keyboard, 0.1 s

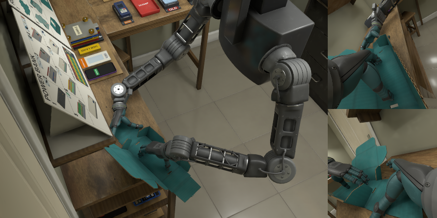R -140 1292 819, 61 45 -65, -65 -18 -74, 96, tips 15 -36 106, 21 130 107, 4 131 108, -12 131 105. L -29 1295 718, -11 99 -10, 78 2 -63, 96, tips 16 11 122, 22 -106 124, 4 -107 125, -13 -108 121. Base. Camera 2110, 0 80 60, 100 0 0

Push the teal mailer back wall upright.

R> d8 s7 i1 q1 l1 L> index 0 -1 0
